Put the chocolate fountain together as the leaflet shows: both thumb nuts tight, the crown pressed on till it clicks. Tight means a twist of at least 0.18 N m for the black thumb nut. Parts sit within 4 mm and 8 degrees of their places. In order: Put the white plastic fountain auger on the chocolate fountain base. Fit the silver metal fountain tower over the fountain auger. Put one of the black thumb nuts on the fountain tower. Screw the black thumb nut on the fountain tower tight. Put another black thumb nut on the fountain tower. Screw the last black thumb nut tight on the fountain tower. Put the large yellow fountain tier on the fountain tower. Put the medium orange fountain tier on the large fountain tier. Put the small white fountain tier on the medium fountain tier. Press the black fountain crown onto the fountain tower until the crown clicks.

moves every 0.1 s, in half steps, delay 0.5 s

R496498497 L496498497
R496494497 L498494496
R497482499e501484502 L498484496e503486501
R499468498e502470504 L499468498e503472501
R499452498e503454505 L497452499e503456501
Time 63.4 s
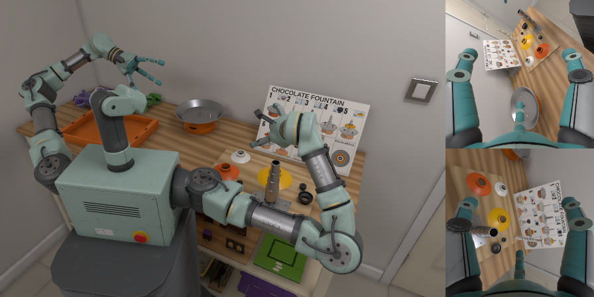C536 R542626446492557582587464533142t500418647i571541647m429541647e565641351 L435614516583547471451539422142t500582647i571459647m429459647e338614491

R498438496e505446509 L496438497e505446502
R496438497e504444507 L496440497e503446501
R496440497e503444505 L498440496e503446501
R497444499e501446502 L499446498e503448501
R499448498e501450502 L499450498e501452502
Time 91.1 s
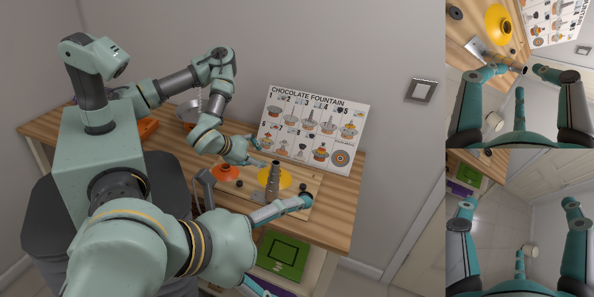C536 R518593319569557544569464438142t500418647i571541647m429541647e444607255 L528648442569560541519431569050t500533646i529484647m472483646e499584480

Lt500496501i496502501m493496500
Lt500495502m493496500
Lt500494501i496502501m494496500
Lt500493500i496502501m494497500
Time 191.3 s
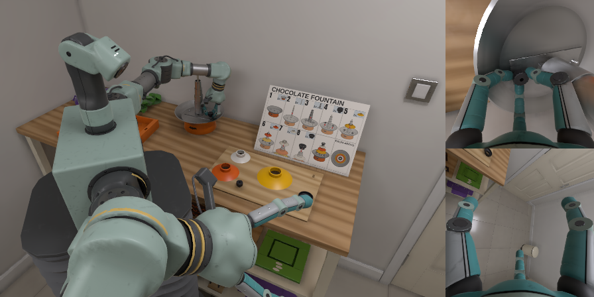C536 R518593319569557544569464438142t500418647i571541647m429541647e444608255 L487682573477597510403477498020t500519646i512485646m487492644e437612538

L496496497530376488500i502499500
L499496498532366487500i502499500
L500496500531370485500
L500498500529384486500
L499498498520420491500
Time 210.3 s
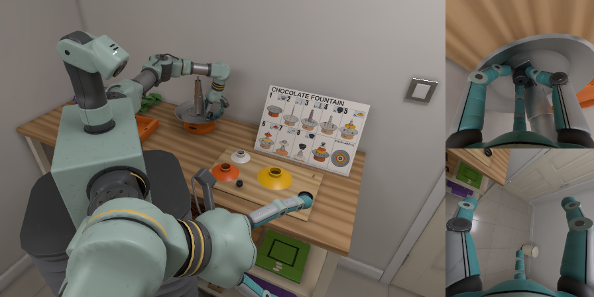C536 R518593319569557544569464438142t500418647i571541647m429541647e444608255 L486681572476597510445495417026t500520647i521488647m484491647e437610538

Li484518488m520506489
Lt500483491i486521489m519506490
hold
Li487523488m519506490
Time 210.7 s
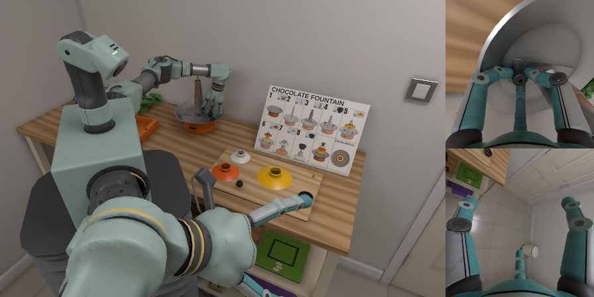C536 R518593319569557544569464438142t500418647i571541647m429541647e445608255 L486682573477597510404479479020t500518646i515486645m485494645e437612538

Lt500486493i487515491m514505493
L498494496503494501500t500495498i496506498m505501498
L496494497504480500500t500501500i501500500m499500500
L498496496513442495500t500502500i502499500m498499500
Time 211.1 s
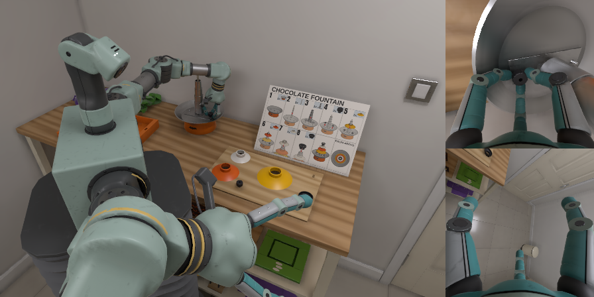C536 R518593319569557544569464438142t500418647i571541647m429541647e444607255 L486682573477597510403477497020t500518646i514484645m486494644e437611538

L498496496522404490500t500503500i503498500m497499500
L498496496531376485500t500503500
L497496499533368486500
L497498499532372487500
L500498500527384487500
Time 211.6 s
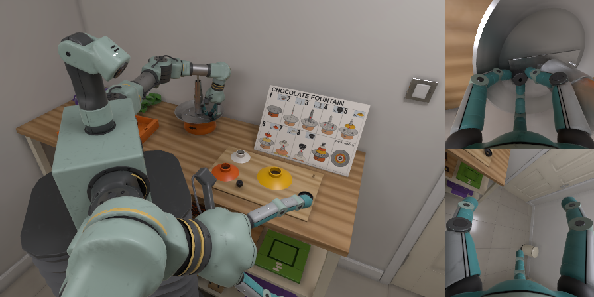C536 R518593319569557544569464438142t500418647i571541647m429541647e444607255 L486682573476597510404478485024t500520647i516484645m484493645e437611538

L499498498520420491500t500502499i500502500m499498500
hold
Lt500501500
Li499502500
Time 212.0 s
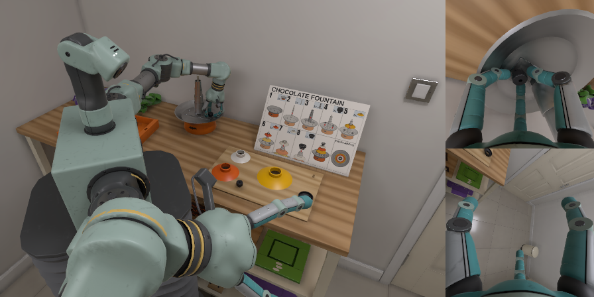C536 R518593319569557544569464438142t500418647i571541647m429541647e444607255 L486681573476597510439493421029t500523647i517482645m482492645e437610538

hold
Lt500497500i501505502m501499502
L497498499498508501500t500495500i501505502m501500502
L497498499494520501500t500495500i500505501m502500501
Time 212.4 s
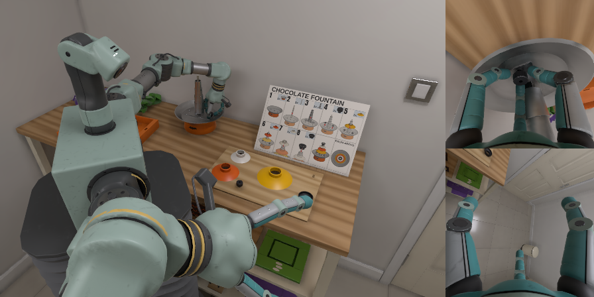C536 R518593319569557544569464438142t500418647i571541647m429541647e444607255 L486681572476597511470503405030t500524646i518484645m481490645e438609538

L497498499485558506500t500495500i498504501m504502500
L497500499476596511500t500496498i497504498m505503498
L497500499471624514500t500488494i487510492m515508492
L496500500467632516500t500481489i479514485m522513485
L496498500469630515500t500482491i480514487m521511487
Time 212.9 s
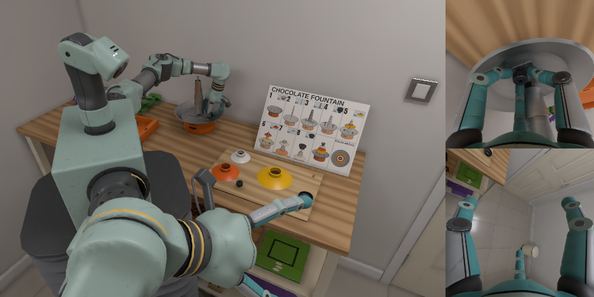C536 R518593319569557544569464438142t500418647i571541647m429541647e444607255 L486681573476597511468503405026t500521647i516488646m482490647e438609538

L496496500471616514500t500482491e504504500
L496496500480580509500t500481489i479514486m521511487
Li479515486
hold
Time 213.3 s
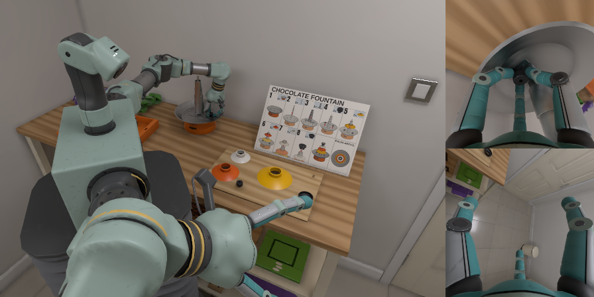C536 R518593319569557544569464438142t500418647i571541647m429541647e444607255 L486682572477597510423488437021t500519646i515489645m484491645e437611538

L496496500501502502500t500480489m522511487
Li478515485
Li478516485
Lt500484492i483512490m517509491
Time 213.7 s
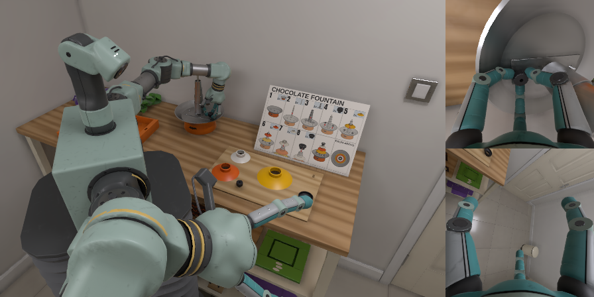C536 R518593319569557544569464438142t500418647i571541647m429541647e444608255 L486682572477597510403477495020t500519646i514489645m485492644e437612538

L496496500503492501500t500495497i494504497m506503497
L496496500506478499500t500501500i501500500m499500500
L496496500515440494500t500502500i502499500m498499500
L496498500524402489500t500503500i502499500m497499500
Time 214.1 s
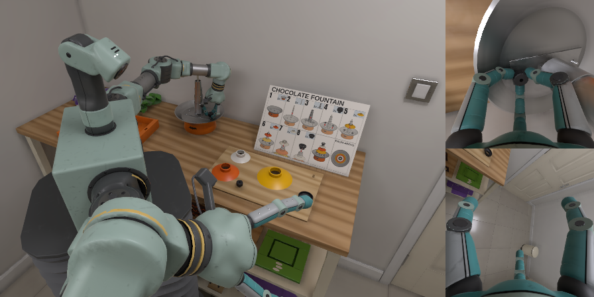C536 R518593319569557544569464438142t500418647i571541647m429541647e444608255 L486682572477597510403477498020t500519646i514489645m485492644e437612538

L497498499529376486500
L498498501532366487500
L500498500532370487500i499499499
L500496500529384486500
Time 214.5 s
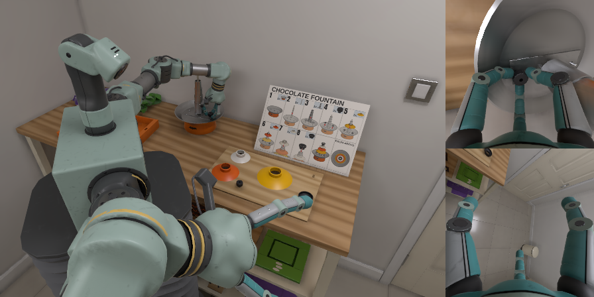C536 R518593319569557544569464438142t500418647i571541647m429541647e444608255 L486681572477597511403478486024t500520646i517489645m484491645e437611538

L499496498520422491500i499499499m501500500
L497496499511460494500
Lt500501500i500500501m499499501
Lt500502500i502501501m497499501
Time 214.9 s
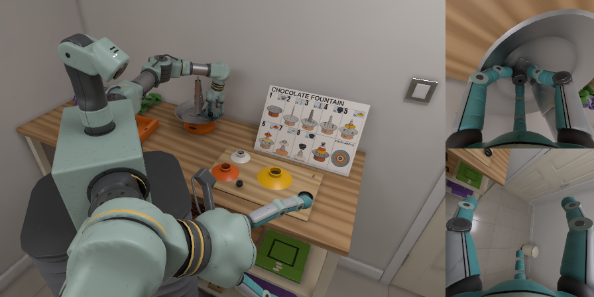C536 R518593319569557544569464438142t500418647i571541647m429541647e444608255 L486682573476597510439493421028t500523646i519488645m482490644e438610538

Li503501501m497498501
Lt500496500i500502501m501500501
L497498499498508501500t500496500i499502501m502501501
L497498499495520503500t500496500i498502501m502501501
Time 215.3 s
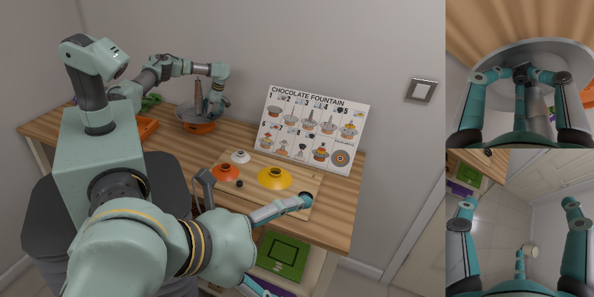C536 R518593319569557544569464438142t500418647i571541647m429541647e444608255 L486681573476597511470503405028t500523646i518487645m482490645e437609538

L496498497485558506500t500501501i497502501m503502501
L497500499476596511500t500501500i497503500m504502500
L497500499469624515500t500499500i500501500m501501500e504508498
L497500499467632516500t500490496i491507495m510506494
L496500497469630515500t500482492i483513489m519511488
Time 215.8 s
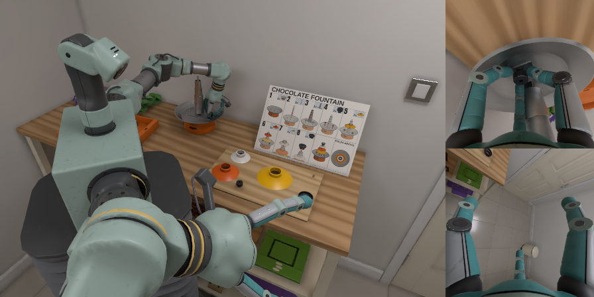C536 R518593319569557544569464438142t500418647i571541647m429541647e444608255 L486681573477597511468503405027t500521646i519489646m482489646e437609538

L496498497473616513500t500480490i477516484m523513485
L496496500482580508500i478515485m521511486
L496496500i480518485m521510487
L496496500496514502500i482520486m520510488
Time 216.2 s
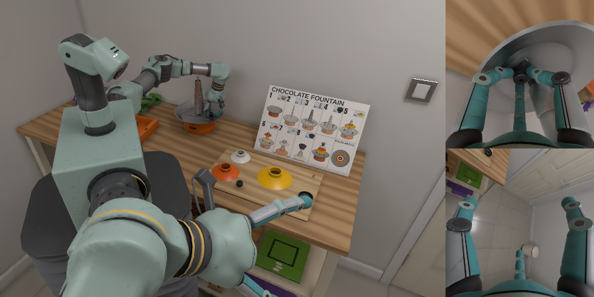C536 R518593319569557544569464438142t500418647i571541647m429541647e444607255 L486681573477597510423488437024t500521647i516488646m484491647e437611538

Li483521486m519510489
hold
hold
L495496498503492501500t500486493i485514490m514507492
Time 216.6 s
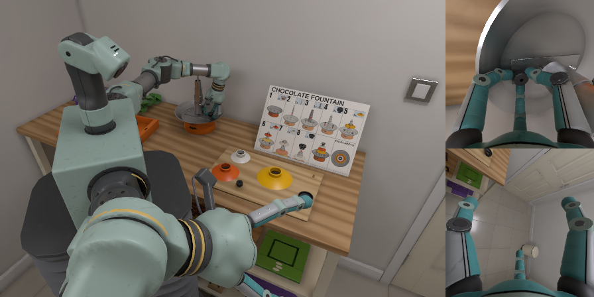C536 R518593319569557544569464438142t500418647i571541647m429541647e444607255 L487682573477597510403477495020t500519646i512485645m486493644e437612538

L495496498506478499500t500495498i495506497m505503498
L495496498514440497500t500501500i501500500m499500500
L496496497523402492500t500502500i502499500m498500500
L496496497530374488500t500504500i503498500m497500500
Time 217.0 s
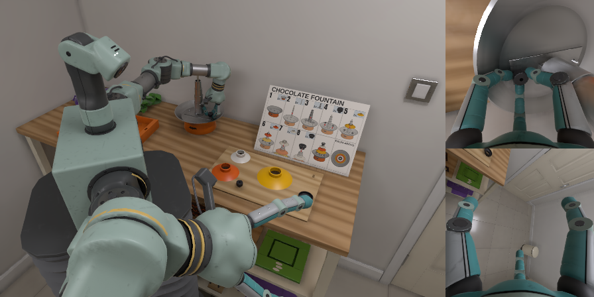C536 R518593319569557544569464438142t500418647i571541647m429541647e444607255 L487682573477597510403477499020t500519646i512485645m487492644e436612538

L499496498533366486500m498500500
Re503498501 L499496498533370486500e508482498
L499496498529384486500
L497496499520420491500
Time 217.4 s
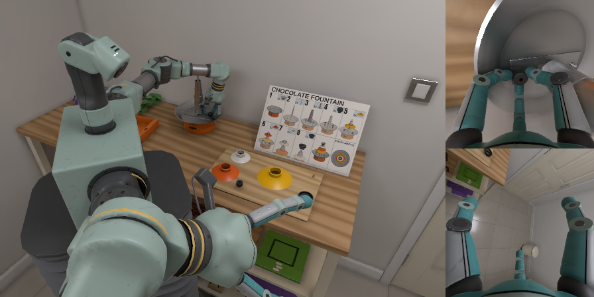C536 R518593319569557544569464438142t500418647i571541647m429541647e444607255 L486682573477597510404479479023t500520646i514484646m486490645e437612538

L496498500
Li496499499m500501499
Li495498498
L494498501500500500500i494498498
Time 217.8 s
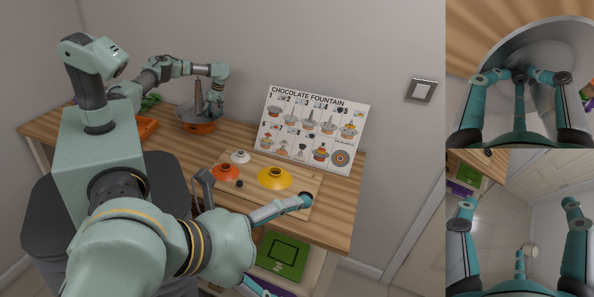C536 R518593319569557544569464438142t500418647i571541647m429541647e444607255 L486681573476597510446496416029t500523646i517483646m483490645e438609538

Lt500496500i500503499m497499501
L496496500498508501500i502503500
L496496500495520503500t500496500
L497496499485558506500m498499501
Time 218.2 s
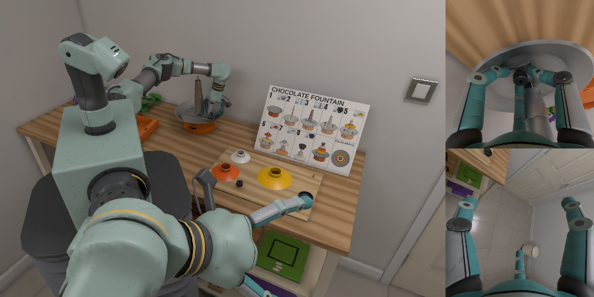C536 R518593319569557544569464438142t500418647i571541647m429541647e444607255 L487681572476597510470503405031t500524646i521484647m482489645e438609538

L498496501476596511500t500495498i494504498m505503498
L498498501471624514500t500488494i484510493m515509493
L498498501469634515500t500481490i476514486m524514486
L500498500468628513500t500480489i478514486m521512487
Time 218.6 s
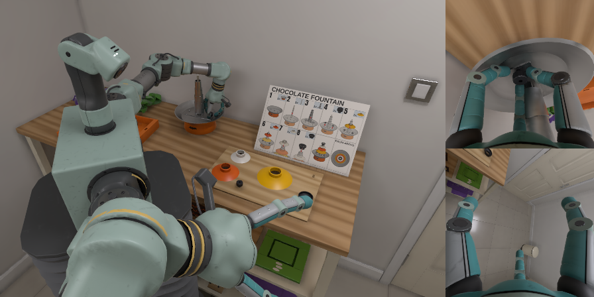C536 R518593319569557544569464438142t500418647i571541647m429541647e444607255 L486681572476597510466502406031t500520646i522486646m480488646e437609538

L497496499471616514500i480513487
L497496499480580509500
Lt500483491i484512490m517508491
Lt500487494i489510494m512505495
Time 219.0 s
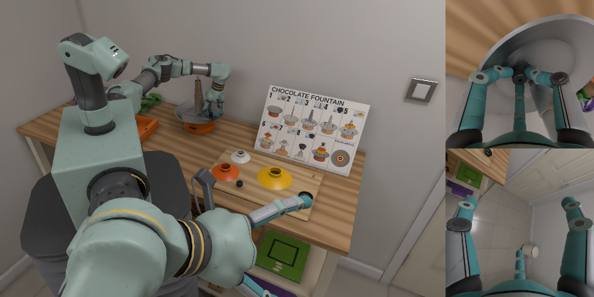C536 R518593319569557544569464438142t500418647i571541647m429541647e444607255 L486681572476597510418486445021t500518645i517490644m485492644e437611538

hold
Lt500484492i486512492m515507493
Lt500487494i488510493m512506494
L497496499502492499500t500496498i496503498m504502498
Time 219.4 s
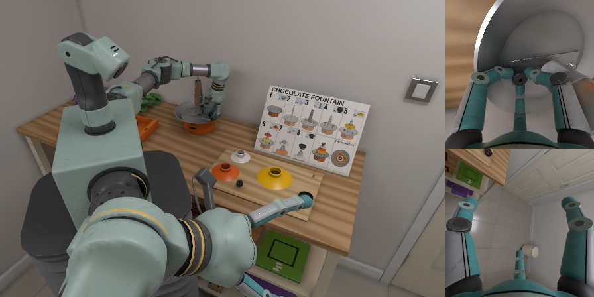C536 R518593319569557544569464438142t500418647i571541647m429541647e444607255 L486681573477597510403477497020t500518645i516489644m485493643e437613538

L497496499505480497500t500501500i501500500m499500500
L497496499515442494500t500502500i502499500m498499500e507488501
L497496499522404490500t500502500
L499496498530376488500m499500500
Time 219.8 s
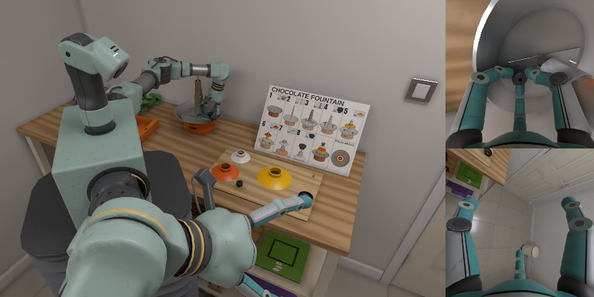C536 R518593319569557544569464438142t500418647i571541647m429541647e444607255 L486681573477597510403477498020t500518646i517489644m485492643e437613538

L499498498531368485500
L499498498532372487500
L499498498529384486500
L499496498520420491500i498501500m501501500
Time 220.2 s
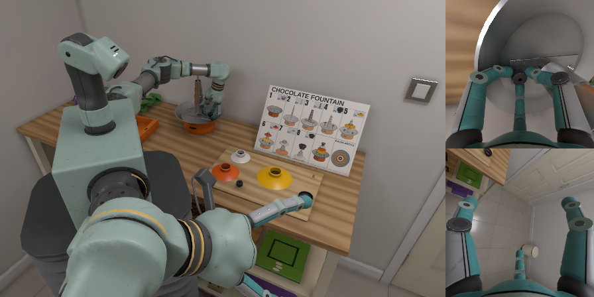C536 R518593319569557544569464438142t500418647i571541647m429541647e444607255 L486681573476597511407481470026t500520646i520488645m483491644e437611538

hold
hold
Lt500500499
hold
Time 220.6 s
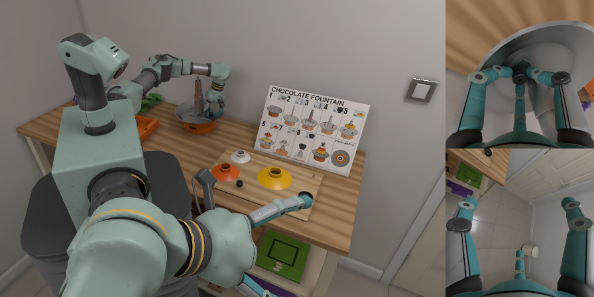C536 R518593319569557544569464438142t500418647i571541647m429541647e444607255 L486681573476597510453498412026t500521646i519488645m483491644e438609538

Lt500501501i500501502m496497503
L499498498497506499500t500502501i499501502
L499498498496520500500m496497502
L497498499487558505500i496502500
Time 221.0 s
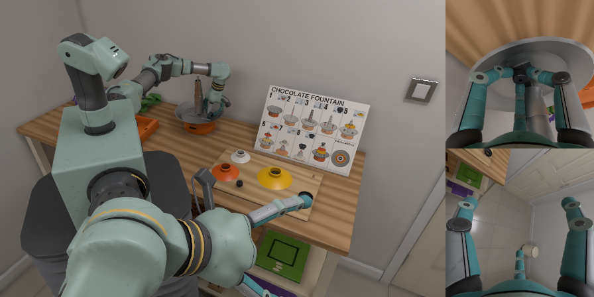C536 R518593319569557544569464438142t500418647i571541647m429541647e444607255 L486681573476597510469503405025t500522646i518489645m483491644e438609538

L497498499476596511500t500491496i491506495m511506495
L497498499469624515500t500482492i481512488m521512489e504508498
L497498499467632516500t500478489i475517482m527516483
L495496498469630515500m522512486
L495496498473616513500t500482491i480515486m519510489
L496496500482580508500t500481490i480516485m520510488
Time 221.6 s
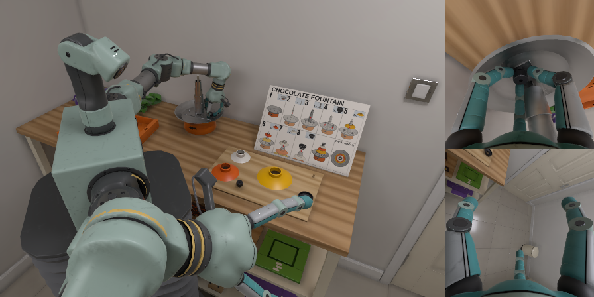C536 R518593319569557544569464438142t500418647i571541647m429541647e444607255 L486681573477597511452498412029t500523647i516489647m479488647e437610538

Lt500480490i479518484m522510487
Lt500480489
L494496501499502503500
hold
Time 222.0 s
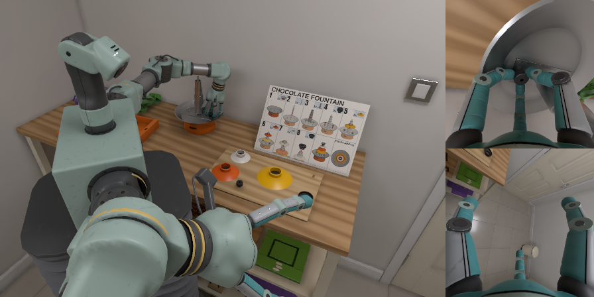C536 R518593319569557544569464438142t500418647i571541647m429541647e444607255 L487681572477597510406480471020t500519645i513489645m485492644e437612538

hold
L494496501503492501500t500484492i483513489m516508491
L494496501506478499500t500495498i494505497m506503498
L494496501515442494500t500501500i501500500m499500500
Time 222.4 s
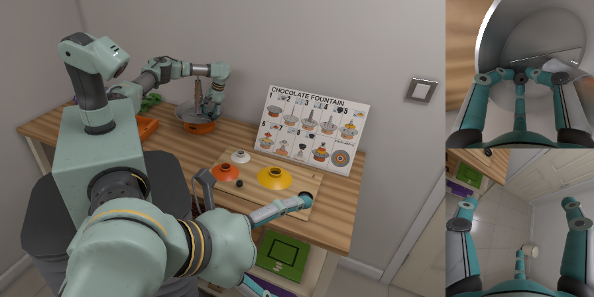C536 R518593319569557544569464438142t500418647i571541647m429541647e444607255 L487681572477597510403477498020t500520646i513489645m485493644e436612538

L496496500525402491500t500502500i501499500m498499500
L496496500530374488500t500503500i501499500
L497498499533364486500t500502500e511484499
L497498499531370485500t500501500i499500499
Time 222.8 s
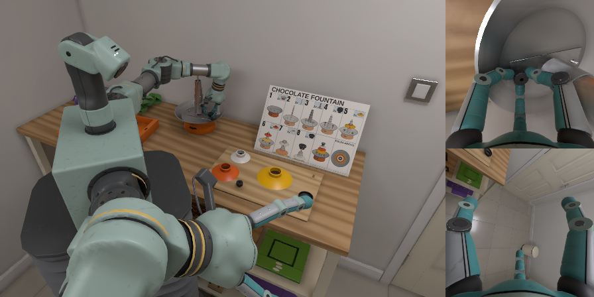C536 R518593319569557544569464438142t500418647i571541647m429541647e444607255 L487681572477597510403477496020t500520646i513489645m485492644e437612538

L498496501529384486500
L497498499519420489500i498500499m500501500
hold
hold
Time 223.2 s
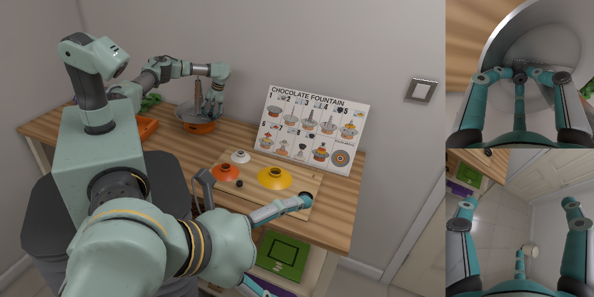C536 R518593319569557544569464438142t500418647i571541647m429541647e444607255 L486681572476597510419486443026t500522646i517487646m483490644e437611538

L499496498500498500500
Li500501500
hold
L499498498500502500500t500498501i501504502m499499503
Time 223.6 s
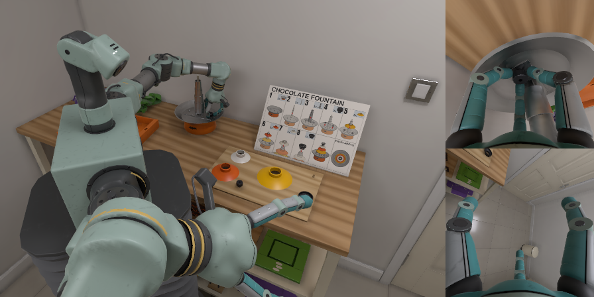C536 R518593319569557544569464438142t500418647i571541647m429541647e443607255 L486681573477597510467502406026t500523646i516487645m483491644e437609538

L499498498498508501500t500497501i500504502m500499503
L499498498495520503500t500496501i498504501m501500502
L497498499485558506500t500499500i503501500m504502500
L497498499476596511500t500492496i491508495m509505495
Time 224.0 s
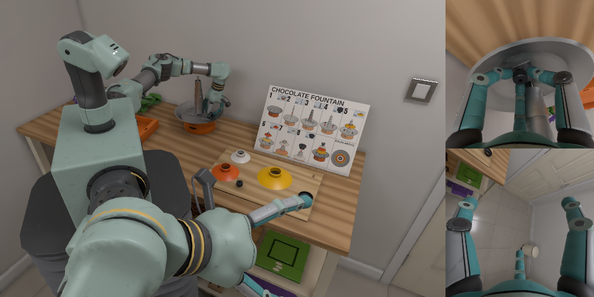C536 R518593319569557544569464438142t500418647i571541647m429541647e443607255 L486681573476597510470503405026t500523646i516487645m483491644e437609538

L496498500471624514500t500485492i482513488m518510489
L497498499469632515500t500483491i478514486m520510487
L497496499469630515500i481515487m520508489
L497496499471616514500t500483491i481517487m521507488
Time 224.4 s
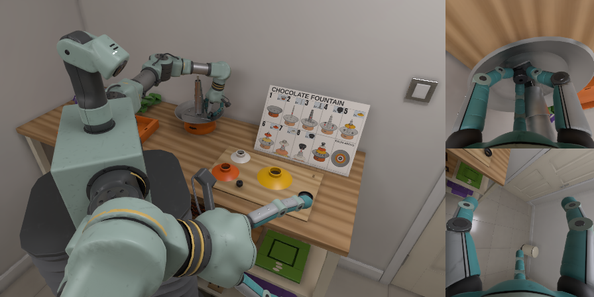C536 R518593319569557544569464438142t500418647i571541647m429541647e443607255 L486681573476597510463501407024t500521647i515488647m483490647e438609538

L496496500480580509500t500482491i482520487m522506488
Li484521487m523505488
hold
Li485523487m523503489
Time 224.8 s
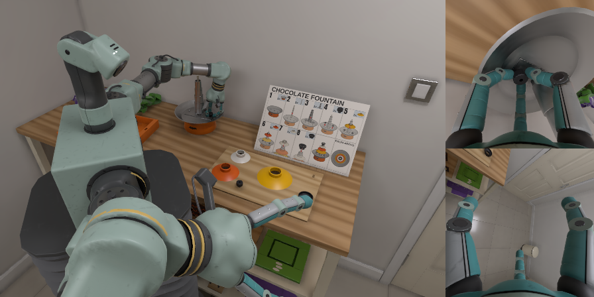C536 R518593319569557544569464438142t500418647i571541647m429541647e443607255 L486681573476597510413484454020t500519646i512487645m484494645e437612538

hold
Lt500486493i486516490m515505492
L497496499503494501500t500495498i496506498m506501498e506492499
L496496500506480499500t500501500i501500500m499500500
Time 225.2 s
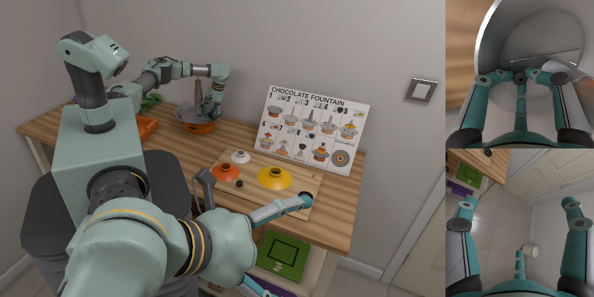C536 R518593319569557544569464438142t500418647i571541647m429541647e443607255 L486681572477597510403477497020t500519646i511486645m484495644e437613538

L496496500515442494500t500502500i502499500m499499500
L497496499524402489500t500503500i502499500m498498500
L497498499529376486500t500503500i502499500m498499500
L499498498531366485500t500502500i501500499
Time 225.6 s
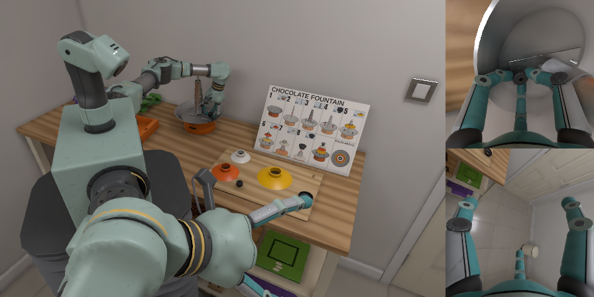C536 R518593319569557544569464438142t500418647i571541647m429541647e443607255 L486681572477597510403477498020t500519646i511485645m484496645e437613538

L499498498531372485500
L499496498530384488500i502501500m499498500
L499498498520422491500t500501500i504502501m498496501
L499496498511458494500t500502500i505503501m498496501
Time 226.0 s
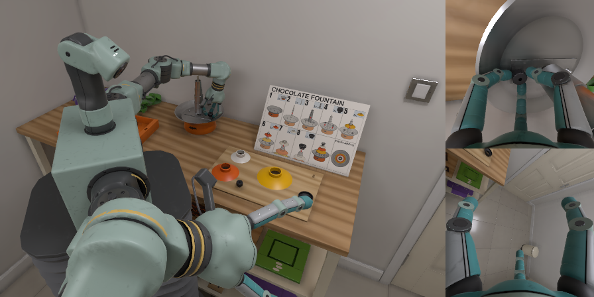C536 R518593319569557544569464438142t500418647i571541647m429541647e444607255 L486681573476597510410482460026t500522646i514483646m482494645e437611538

Li504503501m498496501
L497498499500498500500
Lm498498501
L497498499i501500500
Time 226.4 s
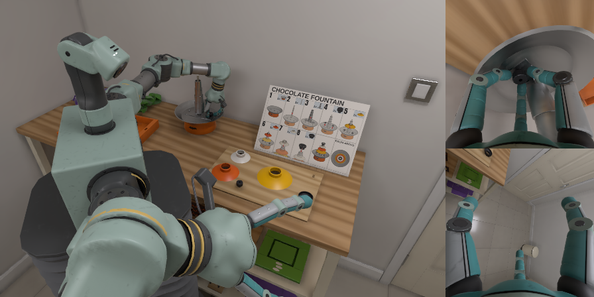C536 R518593319569557544569464438142t500418647i571541647m429541647e444607255 L486681573476597510460500408028t500523646i516484645m480493645e437609538

Lt500497501i497503501m502501501
L497498499498508501500t500496500i497503500m504502500
L497498499495520503500t500496500i496503500m504503500
L497498499485558506500t500495500i496503500m505503500e504502498
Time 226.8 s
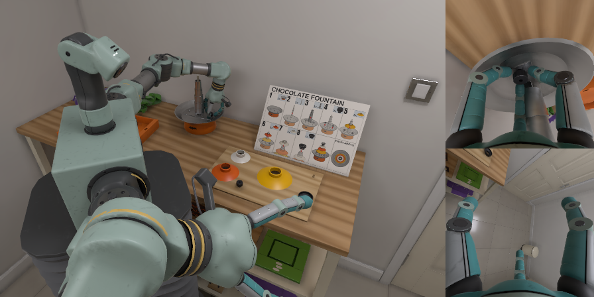C536 R518593319569557544569464438142t500418647i571541647m429541647e444607255 L486681573477597510470503405032t500525646i520487646m479488646e438609538

L497498499476596511500
L497498499471624514500t500496498i495504497m505503497
L496498500469632515500t500488494i486510491m515508491
L497498499469628515500t500483491i481516486m520511487
